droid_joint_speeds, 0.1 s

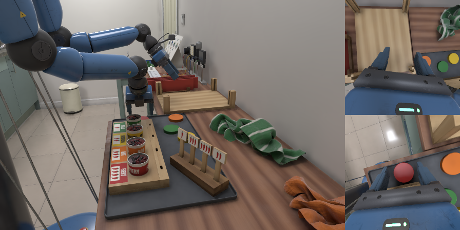R joints -39 9 71 21 -62 128, 398 136 46, 5 45 -89, 100 -10 0, 74. L joints 12 1 97 18 -65 150, 568 254 161, 60 -16 -79, -26 -97 0, 67. Torso joints 845. Base. Camera 345 -754 400, 19 90 -39, 98 -21 -1

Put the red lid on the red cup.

[-0.01, 0.06, -0.31, 0.05, 0.24, -0.10, 0.24, 0.00, 0.00, 0.01, 0.00, 0.00, 0.00, 0.28, 0.000, 0.000, 0.000, 0.00]
